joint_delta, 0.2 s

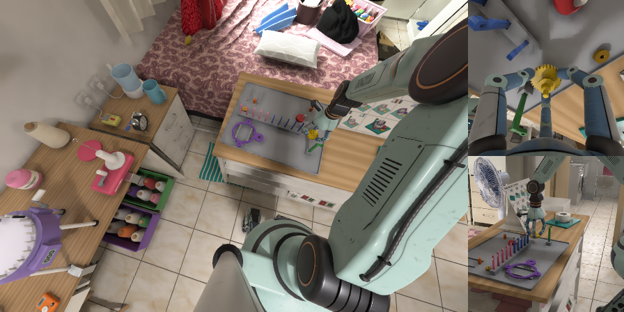R joints 5 35 104 1 34 72, 478 -41 58, 0 0 -100, 22 -98 0, 43, tips 0 -29 146, 25 14 146, -26 15 146. Torso joints 280. Base. Camera 26 225 704, 35 10 -93, 26 -96 0

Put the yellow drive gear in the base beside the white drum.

R504481501501518501485t500507498i491495497m509495497
